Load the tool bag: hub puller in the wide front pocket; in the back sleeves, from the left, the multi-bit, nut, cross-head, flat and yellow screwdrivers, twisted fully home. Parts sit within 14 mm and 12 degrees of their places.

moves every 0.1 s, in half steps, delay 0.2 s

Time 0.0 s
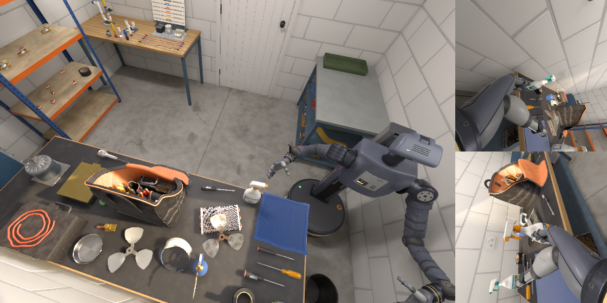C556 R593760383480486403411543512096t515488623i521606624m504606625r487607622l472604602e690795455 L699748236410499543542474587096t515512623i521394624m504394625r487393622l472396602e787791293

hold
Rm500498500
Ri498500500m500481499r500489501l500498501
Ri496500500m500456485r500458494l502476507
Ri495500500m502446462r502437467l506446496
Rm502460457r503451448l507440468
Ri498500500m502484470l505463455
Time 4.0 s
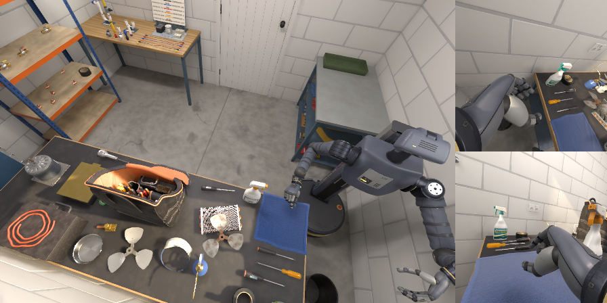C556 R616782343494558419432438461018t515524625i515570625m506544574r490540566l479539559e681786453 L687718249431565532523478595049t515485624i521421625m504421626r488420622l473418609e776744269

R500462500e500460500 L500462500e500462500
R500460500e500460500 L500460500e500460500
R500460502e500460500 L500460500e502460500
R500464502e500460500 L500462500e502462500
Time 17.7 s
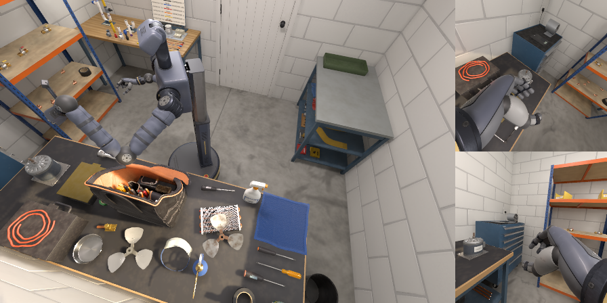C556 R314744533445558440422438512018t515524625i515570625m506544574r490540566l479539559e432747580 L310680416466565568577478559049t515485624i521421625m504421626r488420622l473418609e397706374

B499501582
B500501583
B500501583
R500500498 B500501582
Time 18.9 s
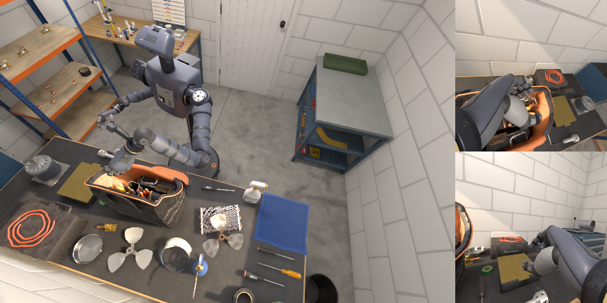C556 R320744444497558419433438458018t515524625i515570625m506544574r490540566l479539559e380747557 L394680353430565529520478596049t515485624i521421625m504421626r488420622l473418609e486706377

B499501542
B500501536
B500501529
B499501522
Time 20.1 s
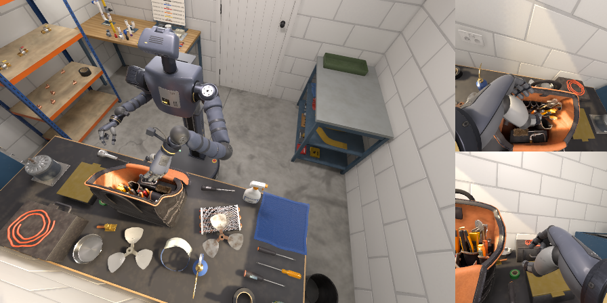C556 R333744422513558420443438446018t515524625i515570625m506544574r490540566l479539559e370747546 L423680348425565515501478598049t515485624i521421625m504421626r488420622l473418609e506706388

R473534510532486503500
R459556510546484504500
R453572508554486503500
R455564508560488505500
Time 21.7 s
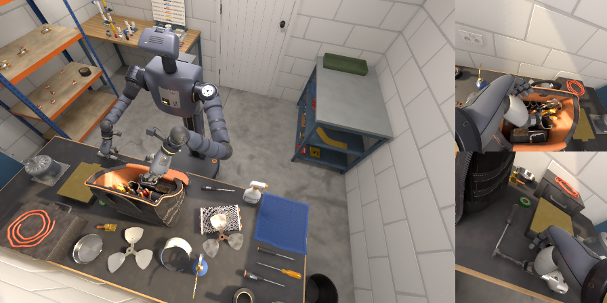C556 R318793428512599496467500406018t515524625i515570625m506544574r490540566l479539559e335742532 L423680348425565515501478598049t515485624i521421625m504421626r488420622l473418609e506706388

hold
R504522502
R510546503500498500500t500501500i500498500
R514556503
R512554503
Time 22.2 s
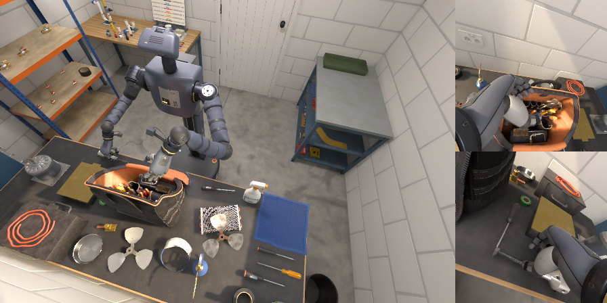C556 R319798429512599496467500405018t515524625i515570625m506544574r490540566l479539559e336744532 L423680348425565515501478598049t515485624i521421625m504421626r488420622l473418609e506706388

R510546501
R504534500
R502528500
R500524500
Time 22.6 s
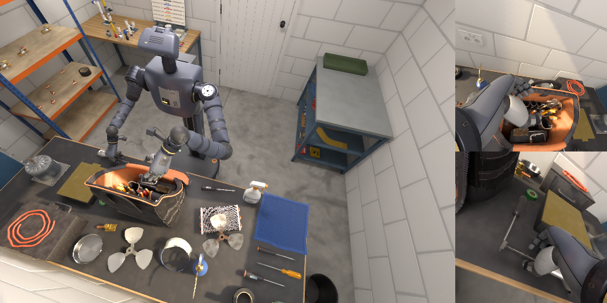C556 R321808429512599496468500405017t515525625i515569625m506544574r490540566l479539559e340746531 L423680348425565515501478598049t515485624i521421625m504421626r488420622l473418609e506706388

R500516502
hold
Rt500501499
hold
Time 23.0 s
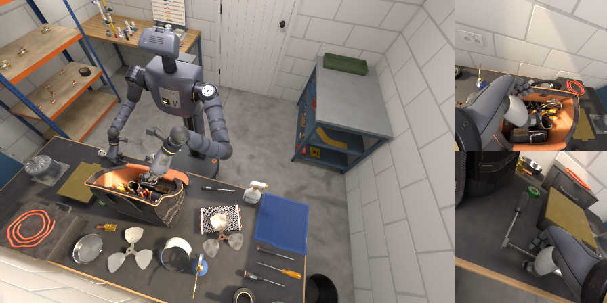C556 R321811429511599496468500405017t515525625i515569625m506544574r490540566l479539559e340747530 L424680348425565515501478598049t515485624i521421625m504421626r488420622l473418609e506706388

hold
R500502500t500501500
Rt500504499i500495499
Rt502515497i502485496m500500497r500500498l500500498
Rt503526492i504475491r500500497
Rt503528489i504474489m500500497r500500497l500500497
R500498500m500500497r500500497
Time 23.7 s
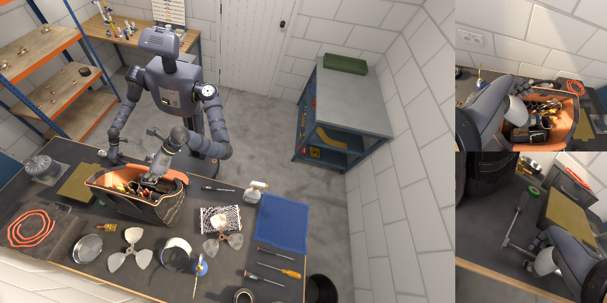C556 R321812429512599496468500405002t516534622i517558623m506544573r490540565l479539558e340747530 L423680348425565515501478598049t515485624i521421625m504421626r488420622l473418609e506706388

Rt500507498i500494498m500500497r500500497l501501498
Rt502500501i498500501m500500497r500500497l501501498
Rt503500502m500500497r500500497l500501498
Rt503493504i498509504m500500505r500500505l500499504
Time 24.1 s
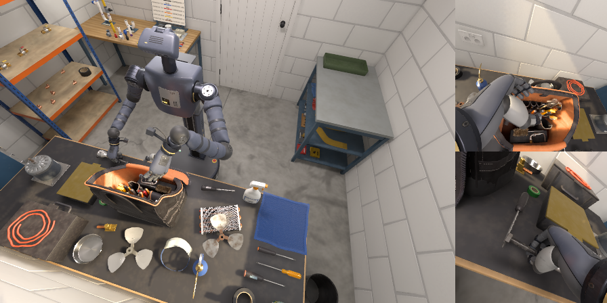C556 R321812429512599496468500405000t512544619i518550621m506544569r490540561l479540555e340747530 L423680348425565515501478598049t515485624i521421625m504421626r488420622l473418609e506706388

Rt504499501i500503501m500500504r500500504l500499503
Rt502498501i499505501m500500505r500500505l500499504
Rt501506499i500495499m500501500r499500500l500501500
R500498500t501510497i501491497m500500497r500500497l500500498
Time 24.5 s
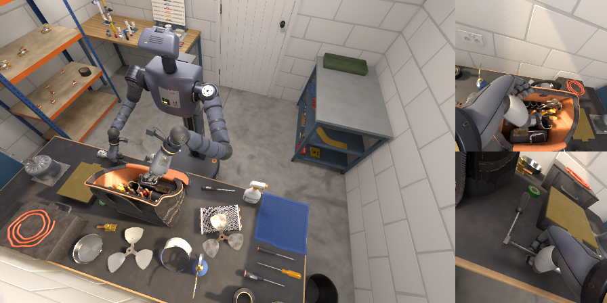C556 R321811429512599496468500405000t515539622i517556624m506543572r491540564l479539558e340747530 L423680348425565515501478598049t515485624i521421625m504421626r488420622l473418609e506706388

R498482502500500496500t501513495i502487495r500500497
R496466502499500494500t501508497i501492497m500500497r500500497l501501498
R496458502497500492500m500500497r500500497l501501498
R496460502497500492500i501492497m500500497l501501498
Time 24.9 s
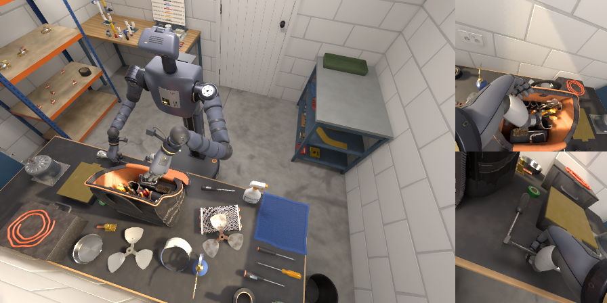C556 R320809429513599496468500405000t515542622i517554623m506544569r490540562l479539556e338745531 L423680348425565515501478598049t515485624i521421625m504421626r488420622l473418609e506706388

R498474500t502511496i502489495m500500497r500501497l500500498
R500490500t502513495i503486494m500500497l500500498
Rt502516493i503484493m500500497r500501498l500500498
Rt503519491i503481491m500501498r499501498l500501498
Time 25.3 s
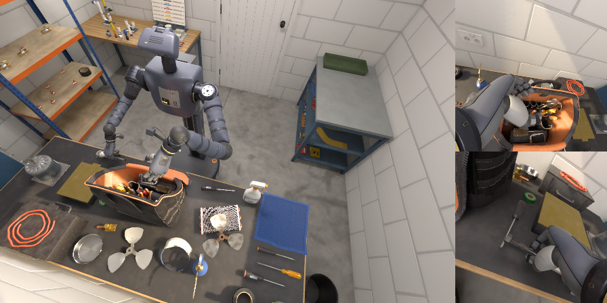C556 R320803429517598494468500405000t515543622i517554623m506544566r490541559l479541553e336743532 L423680348425565515501478598049t515485624i521421625m504421626r488420622l473418609e506706388

R498492500500498498500t503522489i503478488m500501498
R486468503497496492500i504479489r500501499
R471440508495494486500t503520490r500502499e459462512
R457422514494494479500t503519491i503481490
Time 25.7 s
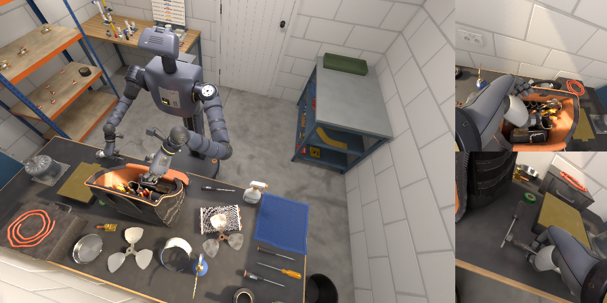C556 R319801429519598494469501405000t515545621i518552623m506545563r490542556l478541551e333741533 L423680348425565515501478598049t515485624i521421625m504421626r488420622l473418609e506706388

R442414517492496477500t503518491i503482491
R432418520492498475500t501495502i499505502m500498512r500497510l501498508
R426428522494500475500t502504499i499496499m500498510r500497508l501498507
R424442521494500477500t503514495i501487494m500500504r500499503l500499503
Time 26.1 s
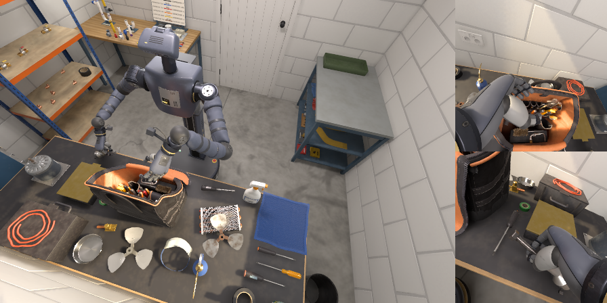C556 R309785432534594490472500404000t514544621i518552623m507545563r490543556l478541551e323730536 L423680348425565515501478598049t515485624i521421625m504421626r488420622l473418609e506706388

R426456520494500479500t503517493i503484492m500500497r500500497l500500498
R434468518496500482500t501496501i500504501m500500503r500500503l500500502
R440478519495500484500t502503499i500497499m500500503r500500503l500500502
R448488518497500488500t502510496i500489496m500501499r500501500l500500499
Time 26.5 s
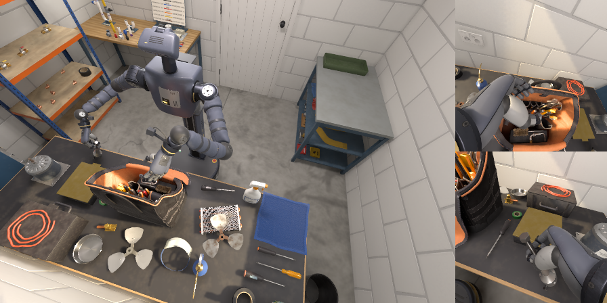C556 R294773437549586486472500404000t514544622i519553623m507543569r490540561l479540556e318726532 L423680348425565515501478598049t515485624i521421625m504421626r488420622l473418609e506706388

R453492514497500490500t503516494i502483493m500500497r500500497l501500497
R457496512497500490500m500500497r500500497l501501498
R461498513499500490500t503514495i502486494m500500497r500500497l501501498
R463500511499500492500t503512495i502488495m500500497r500500497l500501498
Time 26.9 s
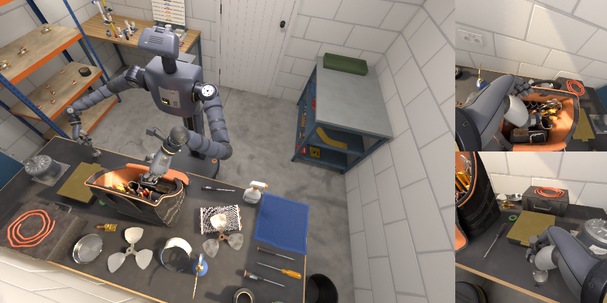C556 R283770440557581483472500404000t514544622i517553624m507543570r490541562l479539556e315726527 L423680348425565515501478598049t515485624i521421625m504421626r488420622l473418609e506706388

R467500509499500494500t502510496i501489496r500500498
R481500506t502504498i500494497m500500501r500500501l501500500
R494500503t501494501i499503500m500500505r500500504l500500503
R500500502500500500500t501487502i499510501m500498504r500499504l500500504
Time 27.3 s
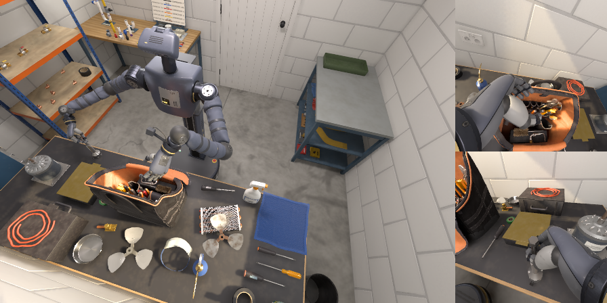C556 R275769442561577482472500404000t514544623i517553624m507543567r490541559l479541554e312725522 L423680348425565515501478598049t515485624i521421625m504421626r488420622l473418609e506706388

Rt501487502i499511502m500499504r500498503l500500503
Ri498509501m500500502r500500502l500500502
Ri499505500r500500502
Rt500499500i499501500m499501501l500499501
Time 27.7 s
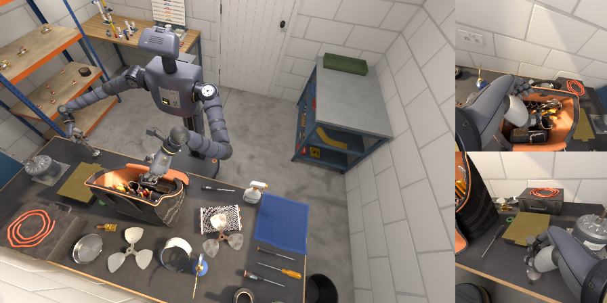C556 R275769443561577482472500404006t515531624i516563625m507542572r490539564l479540557e312725522 L423680348425565515501478598049t515485624i521421625m504421626r488420622l473418609e506706388

R500496500t500497500i500502500m499501501r500501501
R496480500500502502500t500492500i500506500l500499501
R494460501498502502500i500506500
R494450503498502504500
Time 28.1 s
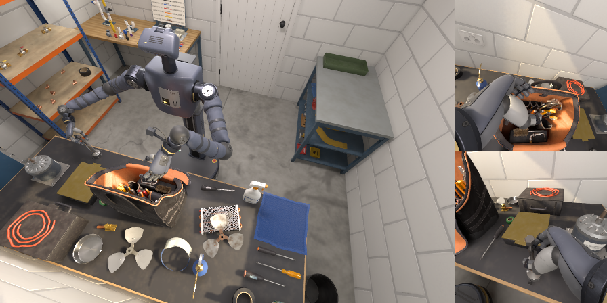C556 R275769442561577482472500404012t515528625i515567625m506543574r490540566l479540559e312724523 L423680348425565515501478598049t515485624i521421625m504421626r488420622l473418609e506706388

R494450503498502504500
R494452503498502504500
R494456503498502504500
R496472502
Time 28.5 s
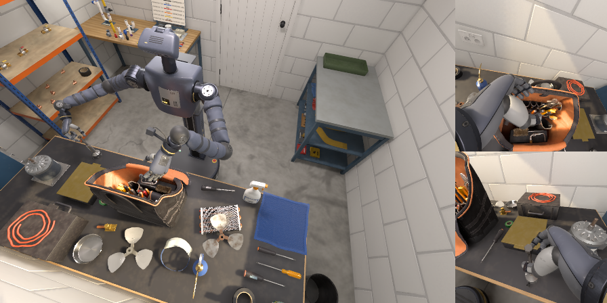C556 R273758443559578479470497405021t515522625i515572625m506544574r490541566l478539559e311721526 L423680348425565515501478598049t515485624i521421625m504421626r488420622l473418609e506706388

R498490500
hold
hold
R502500498501492510500t500502500
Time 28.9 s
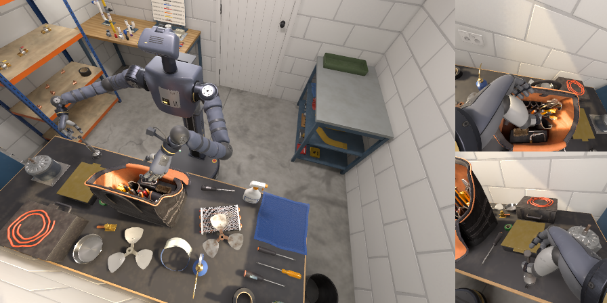C556 R272753443557579478469496405021t515522625i515572625m506544574r490541566l478539559e311720527 L423680348425565515501478598049t515485624i521421625m504421626r488420622l473418609e506706388

R504498498500482520500t500507499i500495499
R504496496500478526500t500502500i500497500
R506498497500476528500t500505499i500496499
R506498497500476528500t500498500i500500501e494488501
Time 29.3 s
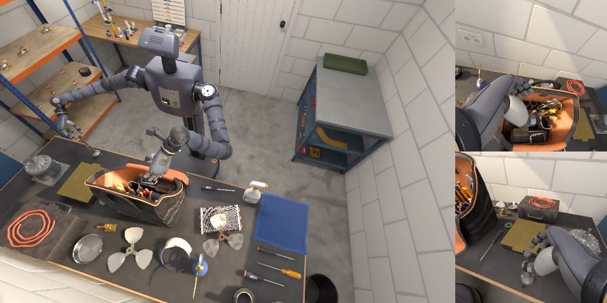C556 R272753443551584483478494403016t515526624i515570625m506544574r490541566l478539559e310719526 L423680348425565515501478598049t515485624i521421625m504421626r488420622l473418609e506706388

R504498496500476528500
R504498496500476528500i500501500
R506498497500476528500
R506498497500476528500
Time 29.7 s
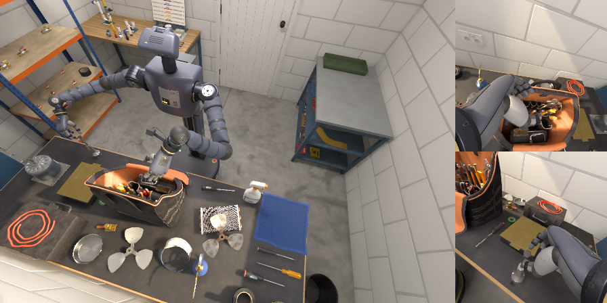C556 R273753442534594491498491400017t515525624i515570626m506544574r490541566l478539559e309717527 L423680348425565515501478598049t515485624i521421625m504421626r488420622l473418609e506706388

R506498497500476528500
R506498499500476526500
R506500499500476526500t500502500i499498500
R504508498500482520500t500506499i500496499
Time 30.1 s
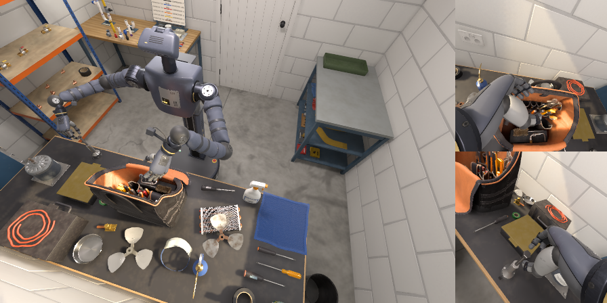C556 R273753442515599495518492402018t515524624i516569625m506544574r490541566l478539559e309716527 L423680348425565515501478598049t515485624i521421625m504421626r488420622l473418609e506706388

R502516498499488514500t500502500i500498500
Rt501507499i501494499
R502504500500498502500t500499501i500500501
Rt500504499i500496499
